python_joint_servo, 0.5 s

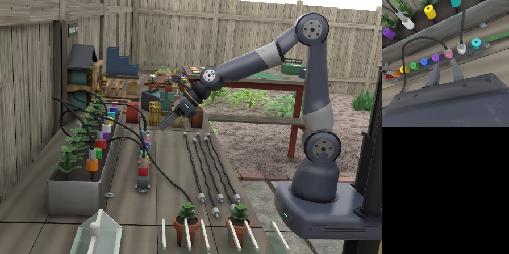R joints 15 18 99 27 23 -31, 568 -91 106, 68 1 -73, -5 -100 -6, 29. Torso joints 388. Base. Camera 626 1259 472, -11 -96 -26, -99 9 7
arm.servo_j([0.255, 0.307, 1.734, 0.474, 0.408, -0.547])
arm.gripper.move(0.029)
torso.move(0.388)
base.move(0.000, 0.000, 0.000)

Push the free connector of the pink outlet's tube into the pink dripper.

arm.servo_j([0.052, 0.258, 1.610, 0.148, 0.788, 0.354])
